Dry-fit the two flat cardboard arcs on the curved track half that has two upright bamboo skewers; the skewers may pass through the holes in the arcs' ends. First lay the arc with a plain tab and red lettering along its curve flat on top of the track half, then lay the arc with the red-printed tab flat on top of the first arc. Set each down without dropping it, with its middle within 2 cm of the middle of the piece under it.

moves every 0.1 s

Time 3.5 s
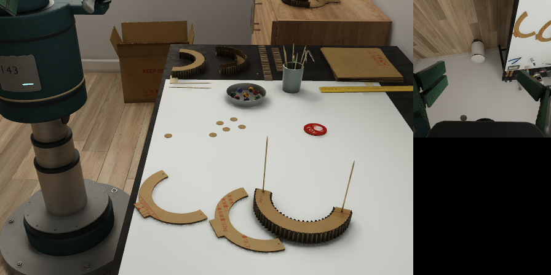C533 R422563462490576436597495478164e347404592

R500500500500500500490
R504503497500501498500
R511507492501503495473
R520512486503505491500
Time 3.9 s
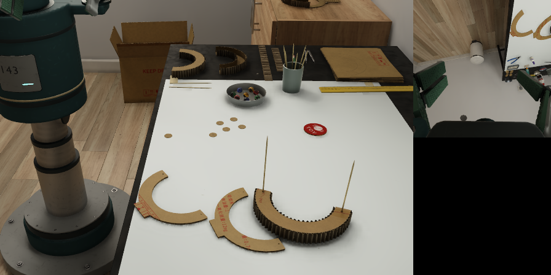C533 R426565459492578437596490475164e350403589

R526516482504507487460
R530518480506510483460
R531518479507512480461
R530518480508513478500
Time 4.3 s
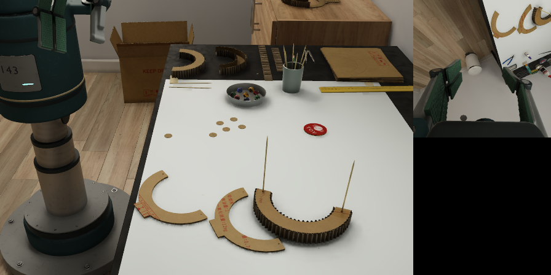C533 R439573450504583444584468457103e363403576

R528517481509514477485
R526515482509515478500
R526515482509515479482
R526515482509516479500
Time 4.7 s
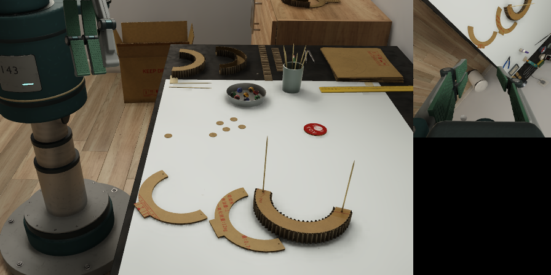C533 R451581441519586453557451434073e373404562

R525515483510518480488
R525515483510519482500
R525515483509520484500
R526516482509521485500
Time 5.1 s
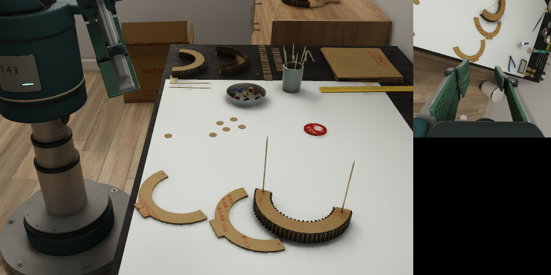C533 R461587434528586457524450417064e382408548

R527516481509522486500
R527517481508522487500
R527517482508522487500
R528517480509522488500
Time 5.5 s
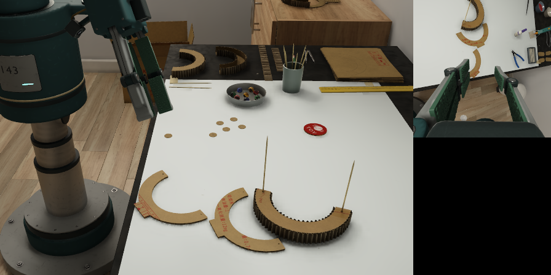C533 R475596425531585457478463410064e393413534

R527517480511522490500
R527517481514522493500
R526518482515522496500
R526519482516522498500
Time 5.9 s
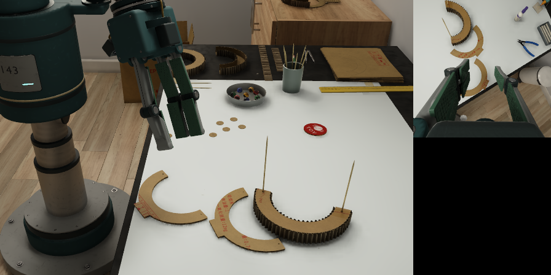C533 R487604416526590466444485418064e404421523

R526520482516521500500
R526522482516521502500
R525524483516521504500
R524527483515520505500
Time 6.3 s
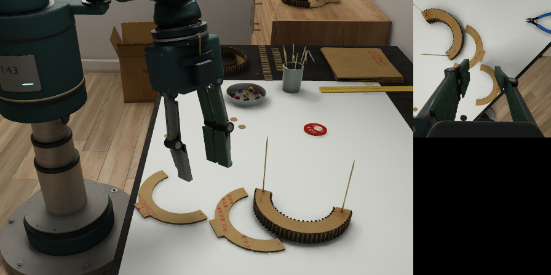C533 R498615408513598483420500440064e417433509

R523530483514519506500
R520532486512518506500
R516535489510516506500
R510532493506511504500
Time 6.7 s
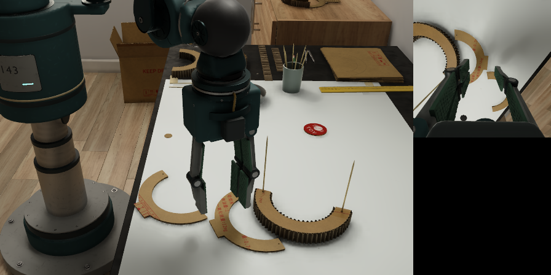C533 R506630402501600499407500463064e430451495

R505527497
R501516500500501500500
R500507500500500500500
hold
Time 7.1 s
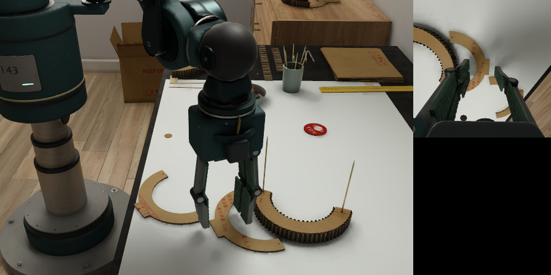C533 R507636401500600500406500465064e434458490

R500499500
hold
R500501500
R500504499
R500505499
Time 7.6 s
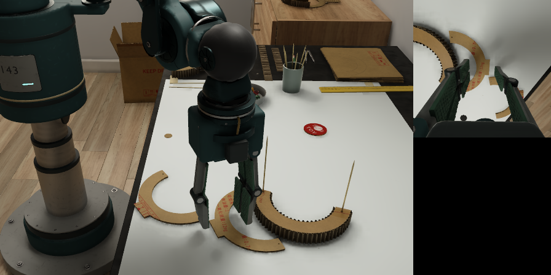C533 R507636401500600500406500465064e434458490

R500505499
R500505500
R501506500
R501505500
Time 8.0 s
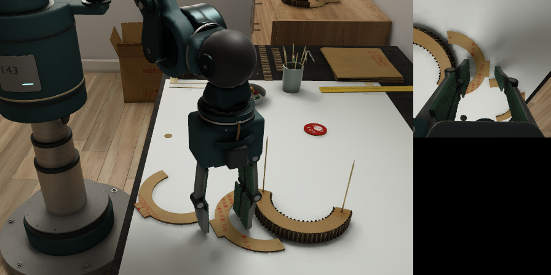C533 R507639401500600500406500465064e434460489

R500504499
R499504500
R500504500
R500503500
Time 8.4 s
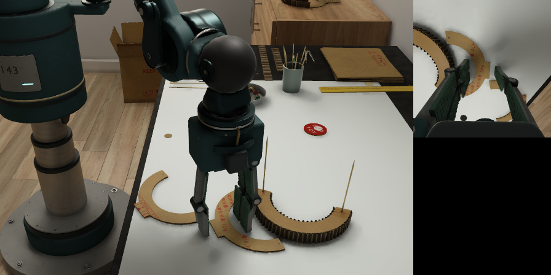C533 R507641401500600500406500465064e435461488

R500504500
R500500500
hold
hold
hold
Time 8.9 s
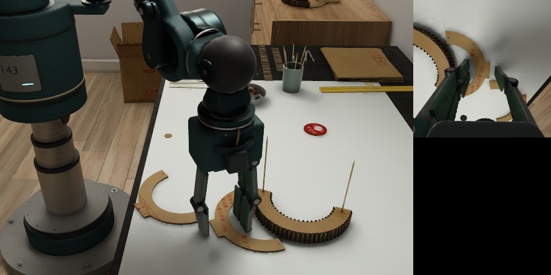C533 R507641401500600500406500465064e435461488

hold
hold
R500500500500500500490
R500500500500500500476
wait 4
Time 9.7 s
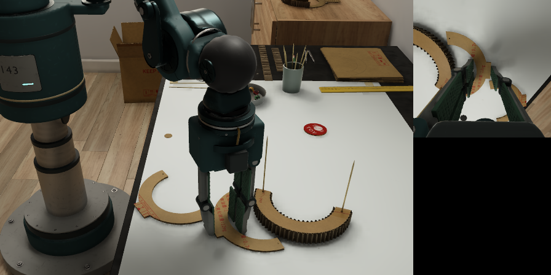C533 R507640401500600500406500465043e435461489

hold
hold
R500492500
R501483500
R501474499500496500500
